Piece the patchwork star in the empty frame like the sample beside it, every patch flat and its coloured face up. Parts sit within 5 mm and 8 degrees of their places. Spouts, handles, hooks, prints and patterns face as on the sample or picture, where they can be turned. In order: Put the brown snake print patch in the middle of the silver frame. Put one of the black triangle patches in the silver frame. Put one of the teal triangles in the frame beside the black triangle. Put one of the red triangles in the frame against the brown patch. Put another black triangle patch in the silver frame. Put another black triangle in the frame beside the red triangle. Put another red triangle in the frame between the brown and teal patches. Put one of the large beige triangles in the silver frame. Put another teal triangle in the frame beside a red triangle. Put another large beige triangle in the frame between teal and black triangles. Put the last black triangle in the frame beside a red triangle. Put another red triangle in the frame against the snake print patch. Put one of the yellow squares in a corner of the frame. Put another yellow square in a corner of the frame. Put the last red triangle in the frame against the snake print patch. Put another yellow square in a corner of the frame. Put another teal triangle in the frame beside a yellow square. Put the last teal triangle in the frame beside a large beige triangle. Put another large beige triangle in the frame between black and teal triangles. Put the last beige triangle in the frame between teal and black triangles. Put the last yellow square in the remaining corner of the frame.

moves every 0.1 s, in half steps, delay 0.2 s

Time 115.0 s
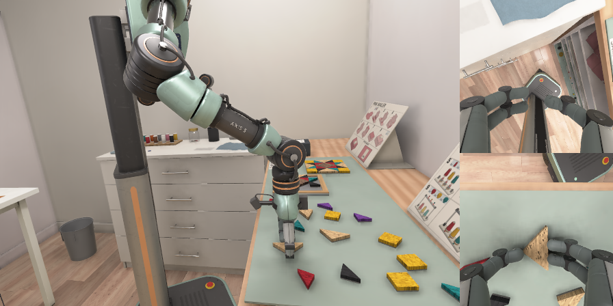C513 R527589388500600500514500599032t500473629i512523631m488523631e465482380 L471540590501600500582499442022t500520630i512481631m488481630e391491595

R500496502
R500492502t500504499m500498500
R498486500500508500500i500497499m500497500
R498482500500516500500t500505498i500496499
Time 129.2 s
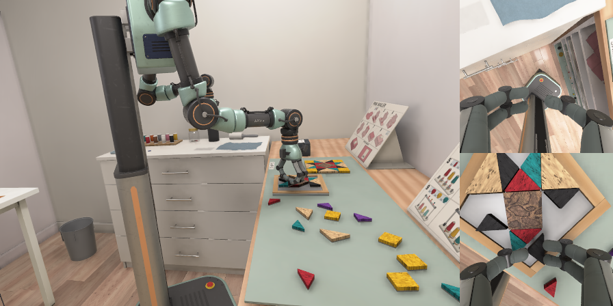C513 R549582477500600499556500417020t500480629i512517631m488517630e475510451 L471540591501600500582499442022t500520630i512481631m488481630e391491596

hold
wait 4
R498498496
hold
hold
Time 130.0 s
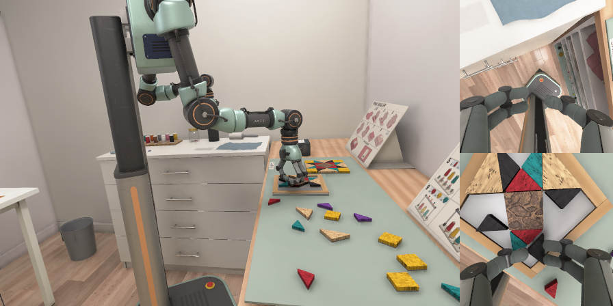C513 R549583478500600499556500417020t500480629i512517631m488517630e475510451 L471540591501600500582499442022t500520630i512481631m488481630e391491596

Rt500505498i500496499m500494497
hold
hold
hold
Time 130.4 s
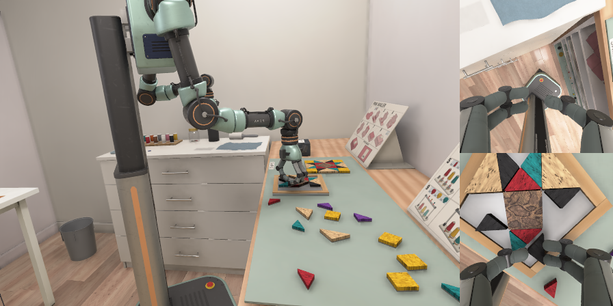C513 R549583477500600499556500417020t500480630i512517631m488517630e475510451 L471540591501600500582499442022t500520630i512481631m488481630e391491596

hold
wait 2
R502502498502502498500
R502506498
R500510496
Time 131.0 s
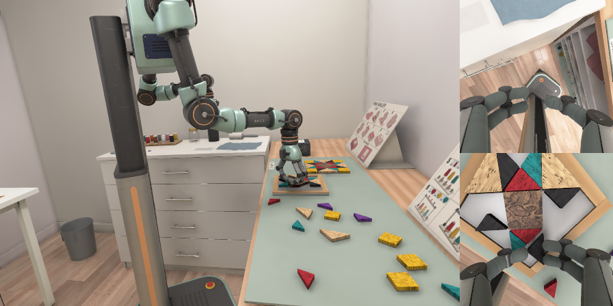C513 R549583477500600499556500417020t500480630i512517631m488517630e475510451 L471540591501600500582499442022t500520630i512481631m488481630e391491596

R500510498
R500508500
R502506502
hold
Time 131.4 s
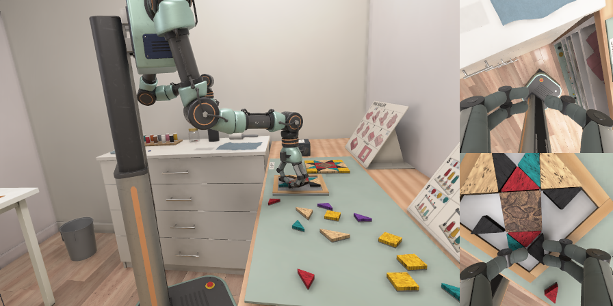C513 R549585477500600500555500417020t500480630i512517631m488517630e476510450 L471540591501600500582499442022t500520630i512481631m488481630e391491596

Rt500505498i500497499m500496498
Rt500502499i500499499m500499499
Rt500499500i500501500m500501500
R498498498t500497500i500502500m500502500
Rt500496500i500504500m500504500
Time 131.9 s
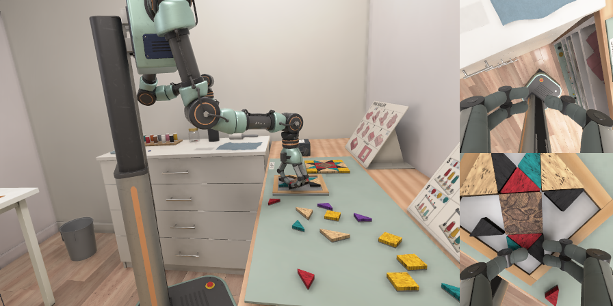C513 R550586478500600500555500417020t500480630i512517631m488517630e476510451 L471540591501600500582499442022t500520630i512481631m488481630e391491596

Rt500498500i500504500
hold
R498496498
R498490498t500501500
R499484494500498500500t500502500i500499500m500499501
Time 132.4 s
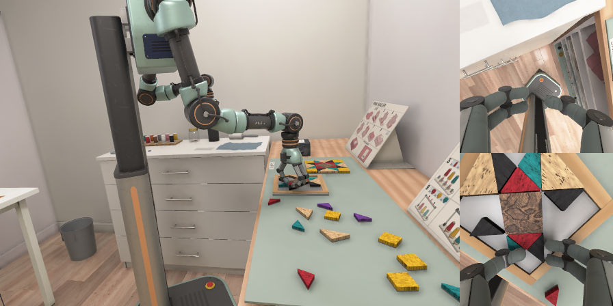C513 R550586478500600500556500417027t500477630i512521631m488521630e476510451 L471540591501600500582499442022t500520630i512481631m488481630e391491596

R495484473500492500500
R491488447500486500500m500499500
R486494418500478500500
R484496400500472500500
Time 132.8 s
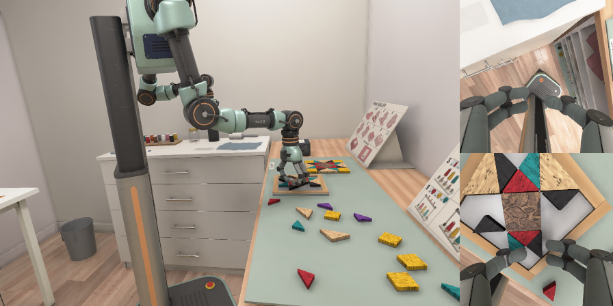C513 R550583477500600500556500417026t500478630i512521631m488521631e475510449 L471540591501600500582499442022t500520630i512481631m488481630e391491596

R480498390500470502500
R482498392500470500500
R482498396500470500500
R482500396500470500500
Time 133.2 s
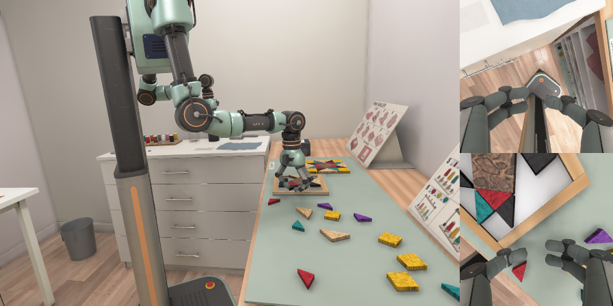C513 R546582457500600500572500430024t500479630i512520631m488520631e472510432 L471540590501600500582499442022t500520630i512481631m488481630e391491596

R482498392500470500500
R482498392500472500500
R482498394500472500500
R480500394500470500500
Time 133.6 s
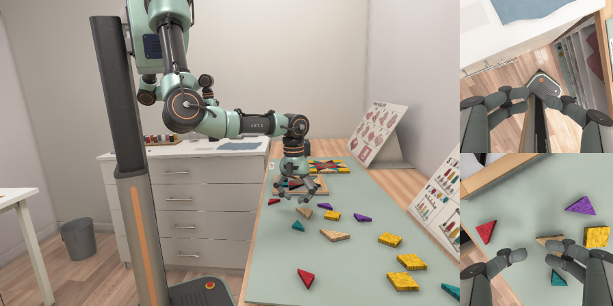C513 R543582434500600500585500448024t500479630i512520631m488520631e469505411 L471540591501600500582499442022t500520630i512481631m488481630e391491596

R480500394500470500500
R480498392500470500500
R482498394500470500500
R482498394500470500500
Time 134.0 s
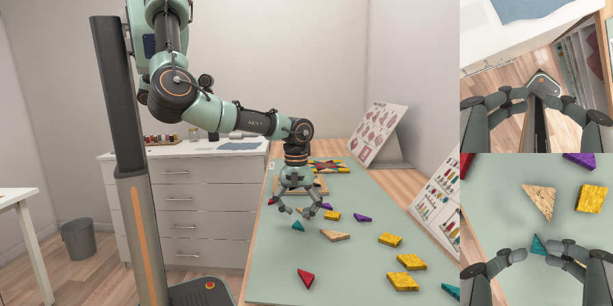C513 R539583412500600500594500467024t500479630i512520631m488520631e468494392 L471540590501600500582499442022t500520630i512481631m488481630e391491596

R482498394500470500500
R482498396500470500500
R482498396500470500500
R480500396500470500500
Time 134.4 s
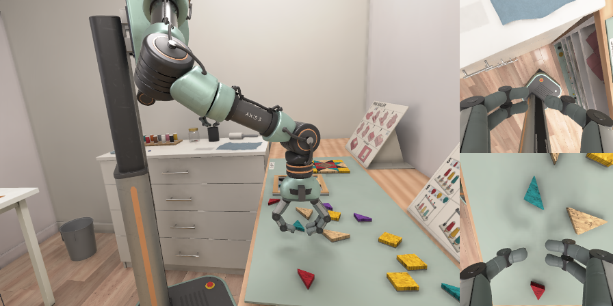C513 R536582390500600500599500488024t500479630i512520631m488520631e470481379 L471540590501600500582499442022t500520630i512481631m488481630e391491596

R483508410500474500500
R487514426500478500500
R492512457500486500500
R494506479
